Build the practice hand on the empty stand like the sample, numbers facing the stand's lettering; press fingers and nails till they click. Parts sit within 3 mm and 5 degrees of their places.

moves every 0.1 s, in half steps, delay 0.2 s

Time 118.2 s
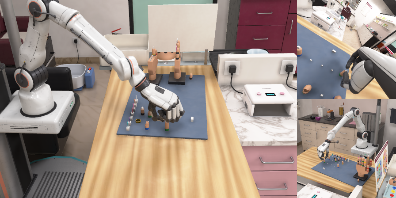C530 R516694531508600497597491476004t525548654i526585656m509562605r486557594l469555585e396580574

Rt500502500i500495500
Rt500502500i500495500
Rt500503500i501495500
Rt500504501
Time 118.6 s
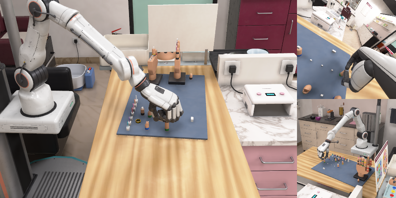C530 R516694531508600497597491476000t525553654i526579657m509562605r486557594l469555585e396580574

Rt500501499i500498498r500500499
Rt501505497i501494496m500500496r500501496l501501497
Rt501509495i501490494r500500496l501501496
Rt501509495m500500495r500500496
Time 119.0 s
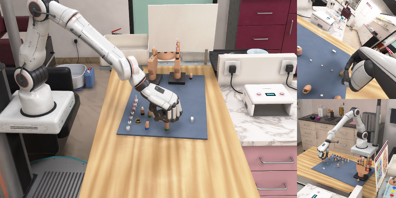C530 R516694531508600497597491476000t525554655i527577657m509562605r486557594l469555585e396580574

R497496500t501511495i502490495m500500495r500500496l501501496
R497488500r500500496
R499480501m500500496r500501496l501501497
R498466507m500500496r500501496l500501497
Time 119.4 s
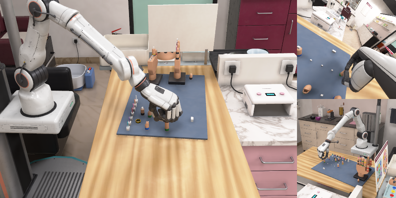C530 R516694531508600497597491476000t524555654i526576656m509562599r486557588l470556580e396580574

R496456517
R494450538m500500496r500501496l500501497
R491450562
R490452582501502501500m500501497r499501497l500501498
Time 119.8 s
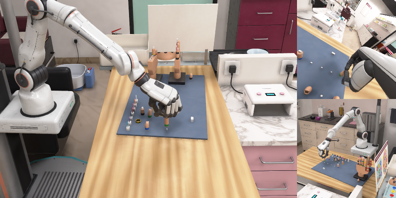C530 R516687533508600497597491476000t524555654i527576657m509562594r486558584l470558576e393579576

R487456593
R488458600500502500500m500501498r499502499l500501499
R486462601
R487464603501502501500
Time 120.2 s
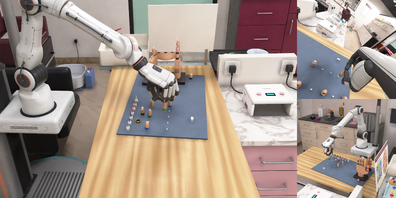C530 R514677550508600497596491475000t524555654i527576657m509563590r486559580l469559573e384575583

R487468603
R489468604503502500500
R487470603
R487470603501502501500
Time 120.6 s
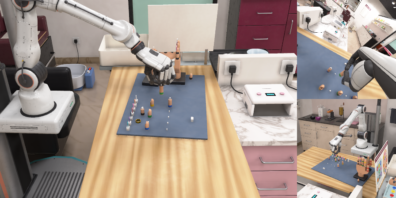C530 R512670572509600497596491474000t524555654i527576657m509564589r485560580l469560573e376573588

R487472603
R487472606
R487476603503502500500
R487476603
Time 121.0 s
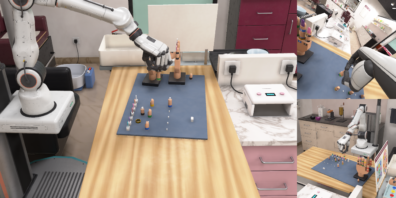C530 R510663595509600497596491472000t524555654i527576657m509564589r485560580l469560573e372573590

R487476606
R487478603503500503500
R487478603503502503500
R486480598
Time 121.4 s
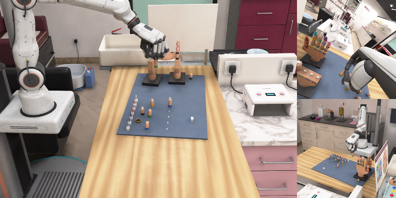C530 R508658619509600498595491471000t524555654i527576657m509564589r485560580l469560573e373573592

R488482591
R492486575501500501500
R493490560
R492496539
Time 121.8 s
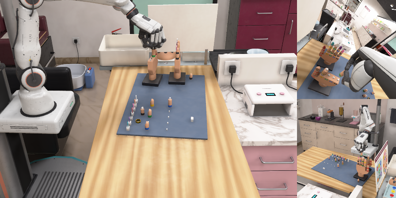C530 R505654640508600498595492470000t524555654i527576657m509564589r485560580l469560573e377574597

R495498521
R498498507
R499498501
R499498499
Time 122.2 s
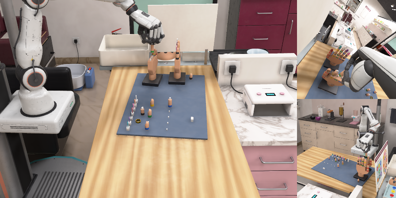C530 R504653650507600498595492470000t524555654i527576657m509564589r485560580l469560573e380575600

hold
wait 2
Rt502511495r500501499
hold
hold
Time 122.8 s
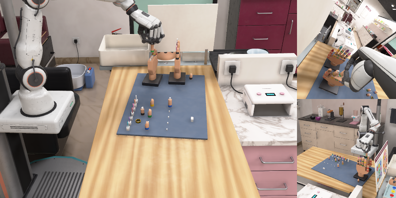C530 R504653651507600498595493470000t525555654i527576657m509564589r485560580l469560573e380575600

hold
hold
R499498496
hold
R499498496
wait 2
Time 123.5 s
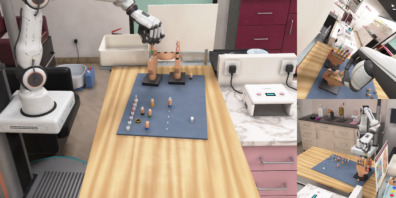C530 R504653651507600498595492470000t525555654i527576657m509564589r486561579l469560572e380575600

R497506497503506497500
R497516497504508496500
R497518497503506497500
R497516497501502499500
R499512499
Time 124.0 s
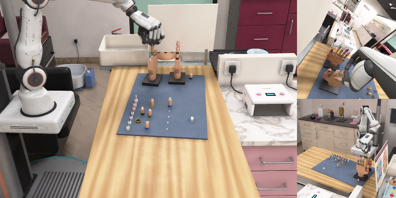C530 R504655651509600500594492467000t525555654i527576657m509564589r486561579l469560572e380575600

R499508499
R497504497
R497506497
R500508497
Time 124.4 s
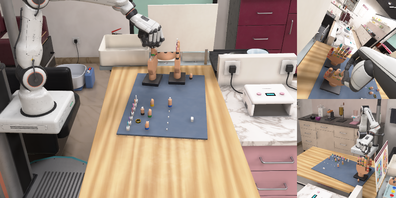C530 R504658651509600500594491466000t525555654i527576657m509564589r486561579l469560572e380575601

R500508497
hold
R497506497
hold
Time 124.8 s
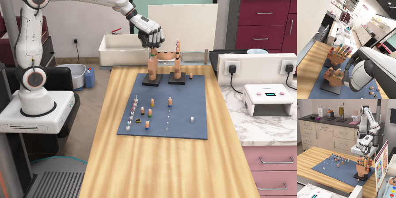C530 R504658651509600500594491466000t525555654i527576657m509564589r486561579l469560572e380575601

hold
R499512499
R499522499
R497530497
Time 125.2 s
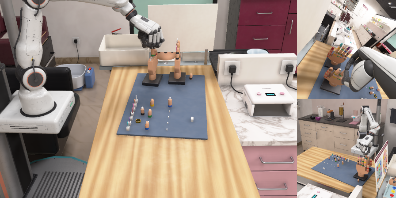C530 R504659651509600500594491466000t525555654i527576657m509564589r486561579l469560572e380575601

R497536497
R499532496
hold
R497520497
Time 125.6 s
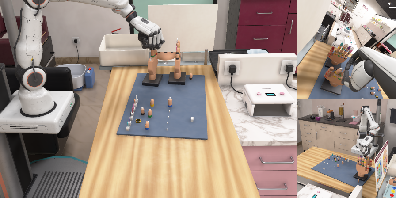C530 R504660651510599501594491466000t525555653i527576656m509564589r486561579l469560572e381575601

R497510497
R497504497
R497500497
R497498497
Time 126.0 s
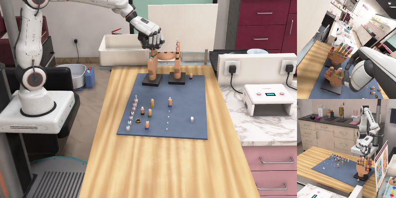C530 R504660651510600501594491466000t525555654i527576656m509564589r486561579l469560572e381575601

R500498497
R500498497
hold
hold
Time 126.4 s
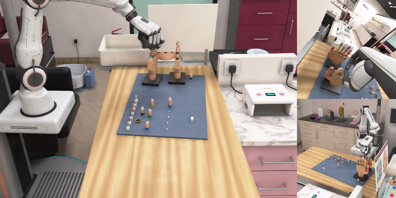C530 R504660651509600500594491466000t525555654i527576657m509564589r486561579l469560572e381575601

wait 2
Rt501505498i501494497
R497498497t500499500i500499500
Ri500501500
R499498499t500498500i500502500
Rt500498500i500503500
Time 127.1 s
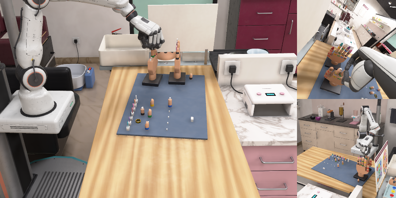C530 R504660651509600500594491466000t525554654i527576657m509564589r486561579l469560572e381575601

Rt500497500i500503500
Rt500492500i499509500m500499506r500498505l501497503
Rt500492500i498510499m500499508l500498504
Rt500495500m500500508r500496506l501497508
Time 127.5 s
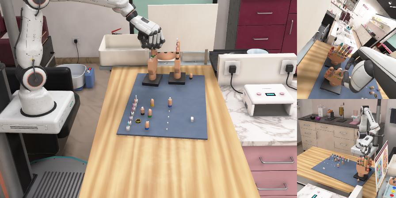C530 R504660651509600500594491466000t525551654i527580657m509563589r486561580l469560572e381575601

Rm500500508r500498508l501499505
Rm500500503
Rm500500503r500501505l501500502
Rm500500503r500500503l500500502
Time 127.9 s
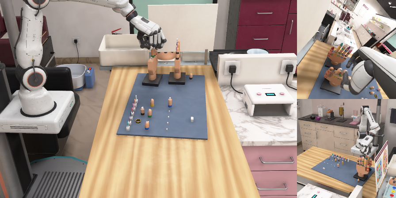C530 R504660651509600500594491466010t524544654i525590656m509562601r486557589l469556580e381575601

Rl500500502
R497492497i500499500m500500503l500500502
R497486497r500500501
R501484489l501499502
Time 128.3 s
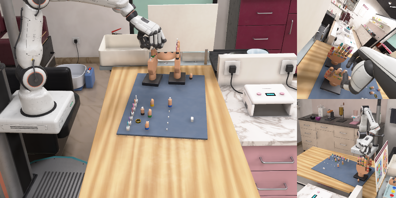C530 R504660651509600500594491466010t524544654i525590656m509562603r486557593l469556583e381575601

R506490473
R513498451500498500500
R516508431500496500500
R520518418500496500500
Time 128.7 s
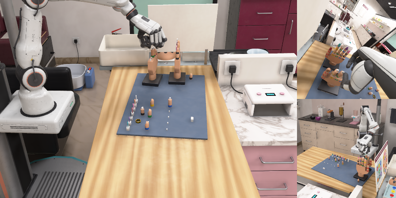C530 R505658647509600500594491466010t524544654i525589656m509562605r486557594l470555585e380575600

R523524406500496500500
R524526401499496499500
R525528397497496500500
R527530398497496500500
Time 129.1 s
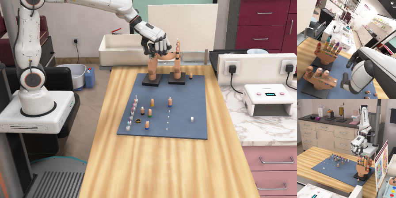C530 R510662629509600500595492469010t524544654i525589656m509562605r486557594l470555585e378574596

R525534399499496499500
R524536401499496499500
R524538401497496500500
R525540405
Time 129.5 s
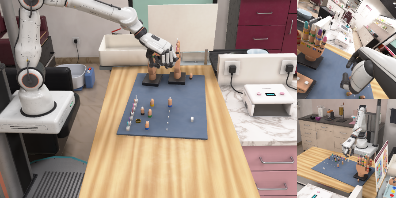C530 R516669606508600500596492473010t524544654i525589656m509562605r486557594l470555585e380574593

R523544412499498499500
R518542427499496499500
R513542443
R508534464
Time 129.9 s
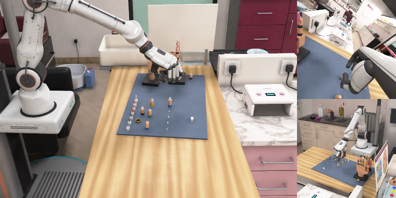C530 R521679586508600499597492476010t524544654i525589656m509562605r486557594l470555585e386575590

R502524482499500499500
R500512494
R499506499
hold
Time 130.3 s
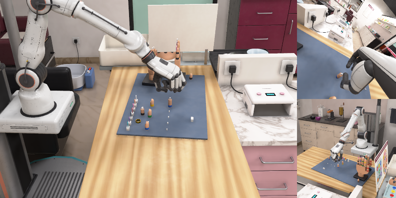C530 R523686580508600499597492477010t524544654i525589656m509562605r486557594l470555585e391577588

hold
hold
hold
hold
hold
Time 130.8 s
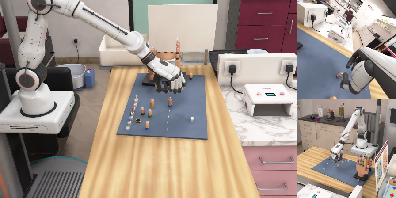C530 R523686580508600499597492477010t524544654i525589656m509562605r486557594l470555585e392577588

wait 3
R499498501
hold
R497498500
hold
R499500499
R499508499
R497516500
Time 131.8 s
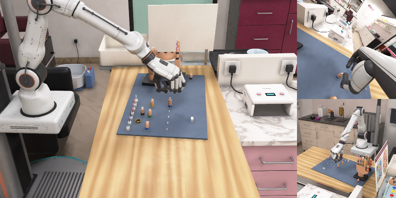C530 R523686580508600499597492477010t524544654i525589656m509562605r486557594l470555585e392577588

R497518500
R499516501
R500518500
R499520499
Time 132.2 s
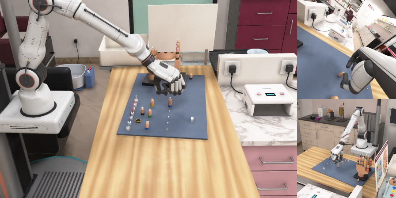C530 R523690580508600499597492477010t524544654i525589656m509562605r486557594l470555585e393578588

R497518500
R497512500
R497506500
hold
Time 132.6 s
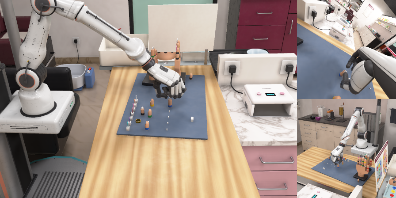C530 R523694580508600499597492477010t524544654i525589656m509562605r486557594l470555585e395578588

hold
R499498499t500502500i500498500
Rt500505500i501495500
hold
Rt500503500i501495500
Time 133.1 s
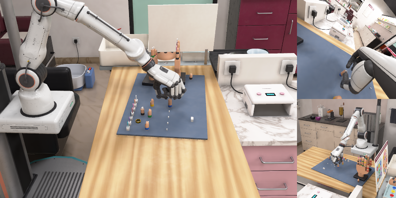C530 R523695580508600499597492477008t525545654i525588656m509562605r486557594l470555585e396579588

Rt500502500i500495500
Rt500502500i500495500
Rt500503500i500495500
Rt500504500i501495500
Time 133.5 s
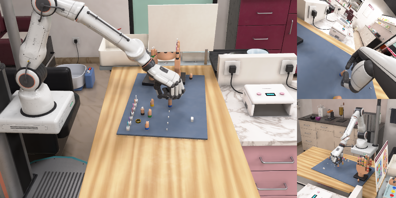C530 R523695580508600499597492477001t525550655i526582657m509562605r486557594l470555585e396579588

Rt500504500i501495500
Rt500504500i501496500
Rt500501499i500498499
Rt501505497i501495496m500500497r500501497l500501497
Rt501509495i501491494m500499495r500500496l501500496
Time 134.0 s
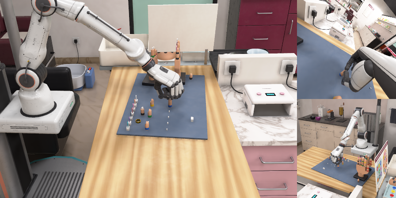C530 R523695580508600499597492477000t525554655i527576657m509562605r486557594l470555585e396579588

Rt501510495i501491494r500500496l501501496
R497496500t501511495i502490495m500500495r500500496l501501496
R497490500m500500495r500500496l501501496
R497480500m500500496r500501496
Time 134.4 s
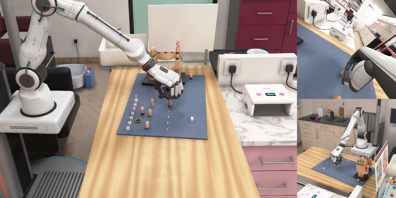C530 R523695580508600499597492477000t524554654i526575656m509561601r486557590l470556581e396579588

R497462505m500500496r500501496l500501497
R495448512m500500496r499501496l500501497
R488438532m500500496r499501496l500501497
R480436553500502500500m500501497l500501497
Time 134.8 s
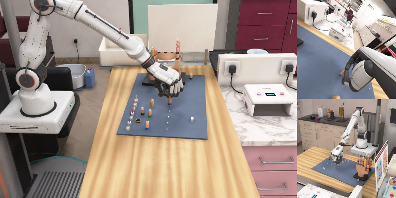C530 R523691580508600499597492477000t524555654i527575657m510562595r486557585l470557576e393578588

R473436572500504500500m500501497r500502498
R472440582499506501500
R471446588499506501500m500501499r500502498l500501499
R470448589501504501500
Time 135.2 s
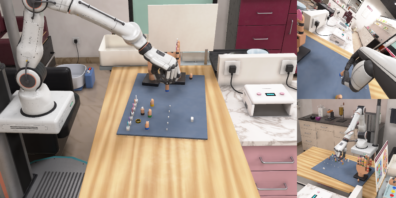C530 R519677591509600499596491475000t524555654i527575657m510563590r486559581l469559573e385575590

R468454590501504501500
R470454592501504501500
R469456595501504501500
R470460592501504501500
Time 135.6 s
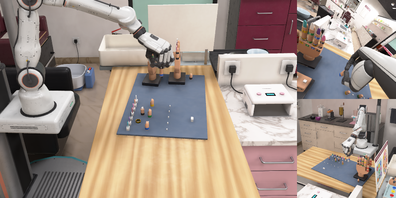C530 R513666610509600498595491471000t524555654i527575657m510564589r486560579l469560572e378574593

R470464589501504501500
R472468582
R475474571500502503500
R480482556
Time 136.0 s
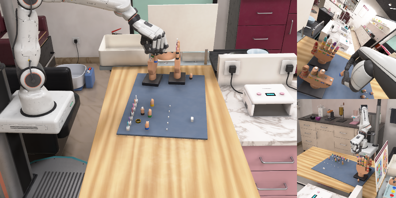C530 R507657631509600497594491468000t524555654i527575657m510564589r486560579l469560572e376574595

R488492538501502501500
R492498521
R497500508
hold
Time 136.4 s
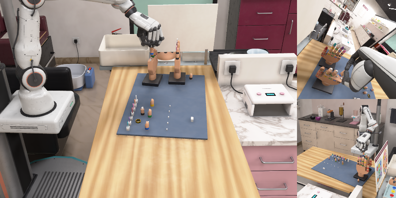C530 R503653643508600497594491466000t524555654i527575657m510564589r486560579l469560572e377574598

R499498499
hold
hold
hold
hold
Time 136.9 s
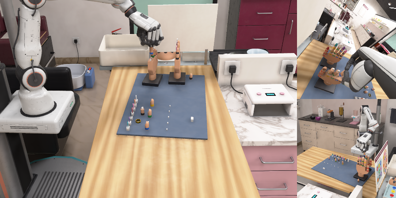C530 R503654645508600497594492466000t524555654i527575657m510564589r486560579l469560572e378574598

R499506496504500499500
R497514494507498496500
R497518494
R496516496
R497512497501500499500
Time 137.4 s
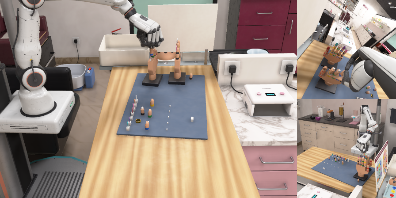C530 R503656645509600500594491467000t524555654i527575657m510564589r486560579l469560572e377574598

R499508499
R499504499
R499506499
R499508499
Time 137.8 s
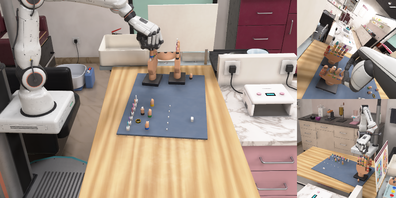C530 R503658644510599501594491467000t524555654i527575657m510564589r486560579l469560572e377574597

R497508497
R497508497
hold
hold
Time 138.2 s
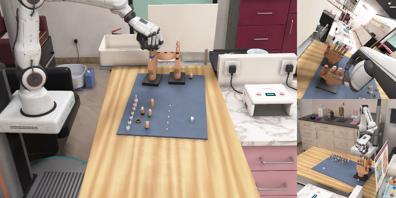C530 R503659644510599501594491467000t524555654i527576657m510564589r486560579l469560572e377574597

R499504499t503510495r499501500
hold
R499512499
R499522499
R497530497
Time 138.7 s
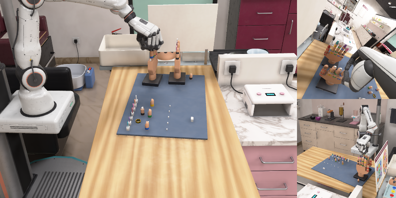C530 R503659644510599501594491467000t525555654i527575657m510564589r485561579l469560572e377574597

R497536497
R497530497
R497526497t501510496
R497518497
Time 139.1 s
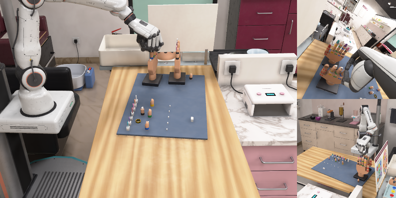C530 R503661645511599502594490467000t525554653i527576655m510564589r485561579l469560572e377574598

R497510497
R499502499
R499498499
R497496497
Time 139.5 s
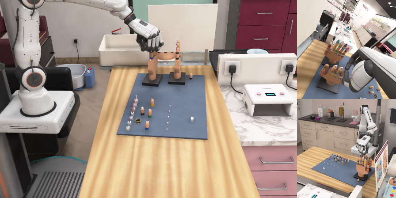C530 R503661645510599502594491467000t525554653i527576656m510564589r485561579l469560572e377574598

hold
hold
hold
hold
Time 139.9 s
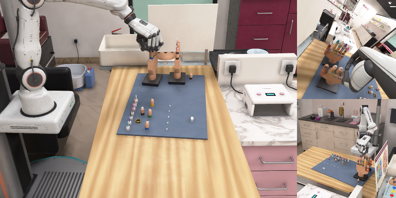C530 R503661644510600501594491467000t525554654i527575656m510564589r485561579l469560572e377574598

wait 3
Rt501505498i501495497
R499498496t499500500i500499500
Rt500499500i500501500
Rt500498500i500502500
R499500499t501498500i500503500
Rt500497500i499503500
Rt500492500i499510500m500499506r500497504l501498505
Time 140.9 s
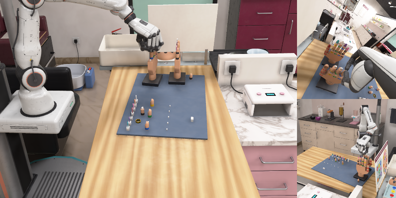C530 R503661644510600501594491467000t525552654i527576656m510564589r485561579l469560572e377574597

Ri498510500m500498510r501495505l500498504
Rm499498510r500498508l501497508
Rt499499501i499503500m499500508r500500505l500499505
Rm500500503r500499504l500500504
